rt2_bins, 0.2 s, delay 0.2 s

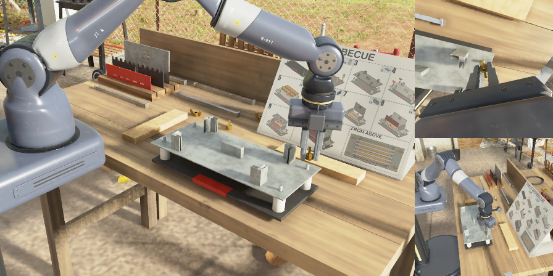R 408 -502 109, 0 0 -100, 50 -87 0, 17. Base. Camera -414 -871 582, 69 56 -45, 63 -77 2

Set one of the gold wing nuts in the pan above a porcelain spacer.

0 128 127 124 128 128 128 255 128 128 128
